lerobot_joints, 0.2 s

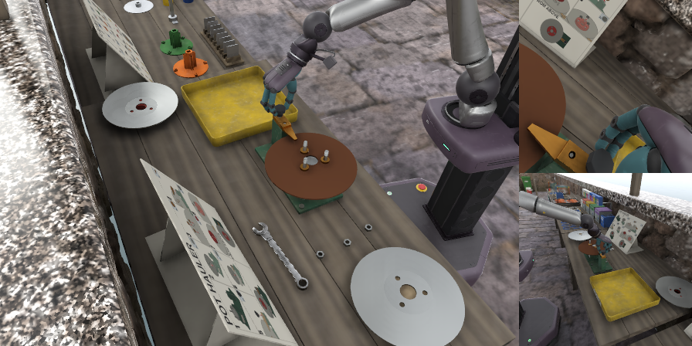R joints 30 30 28 82 3 37 -29, 646 -45 934, 0 0 -100, 96 30 -1, 26, tips 15 25 124, 24 66 125, 6 66 125, -10 42 56, -22 41 51. Torso joints 537. Base. Camera 916 858 1674, -16 -66 -73, -98 22 1
{"j1.pos": 30.1, "j2.pos": 29.9, "j3.pos": 28.0, "j4.pos": 82.5, "j5.pos": 3.2, "j6.pos": 37.0, "j7.pos": -28.7, "grip.pos": 27, "thumb_x.pos": 14.8, "thumb_y.pos": 25.3, "thumb_z.pos": 124.2, "index_x.pos": 23.8, "index_y.pos": 66.3, "index_z.pos": 124.9, "middle_x.pos": 6.3, "middle_y.pos": 65.8, "middle_z.pos": 124.6, "ring_x.pos": -9.9, "ring_y.pos": 42.2, "ring_z.pos": 56.0, "little_x.pos": -21.9, "little_y.pos": 41.5, "little_z.pos": 51.2, "t1.pos": 536.6, "forward.pos": 0.0, "left.pos": 0.0, "turn_left.pos": 0.0}

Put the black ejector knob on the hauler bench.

{"j1.pos": 29.9, "j2.pos": 29.8, "j3.pos": 27.9, "j4.pos": 81.9, "j5.pos": 3.1, "j6.pos": 37.5, "j7.pos": -28.5, "grip.pos": 10, "thumb_x.pos": 19.3, "thumb_y.pos": 63.8, "thumb_z.pos": 108.2, "index_x.pos": 21.2, "index_y.pos": 49.3, "index_z.pos": 119.4, "middle_x.pos": 5.2, "middle_y.pos": 50.3, "middle_z.pos": 118.1, "ring_x.pos": -10.2, "ring_y.pos": 42.4, "ring_z.pos": 55.9, "little_x.pos": -21.5, "little_y.pos": 41.5, "little_z.pos": 51.2, "t1.pos": 536.6, "forward.pos": 0.0, "left.pos": -0.1, "turn_left.pos": 0.0}
